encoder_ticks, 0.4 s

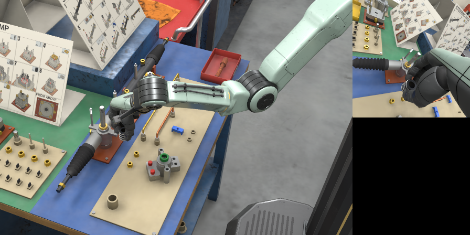R joints -41 37 77 -38 -104 71, 638 331 1067, 0 1 -100, 75 -67 0, 21, tips 20 36 148, 31 77 150, 8 77 149, -13 51 67. Torso joints 786. Camera 276 1249 2034, 16 -72 -68, -96 -26 5
1580,2465,2919,1618,864,2852,21,20,36,148,31,77,150,8,77,149,-13,51,67,786

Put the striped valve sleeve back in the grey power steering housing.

1647,2556,2822,1607,849,2885,7,21,50,145,30,69,148,8,70,147,-13,51,67,786
